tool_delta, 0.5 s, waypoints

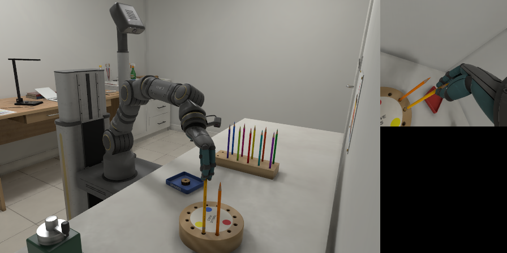R 42 278 561, 3 96 -29, 22 -29 -93, 1, tips 13 32 104, 20 45 105, 5 45 105. Base. Camera 1252, 1 28 96, 100 -3 0

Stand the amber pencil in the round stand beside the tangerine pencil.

R500497509500500500499t500503499i500498499m500499500 B500500500
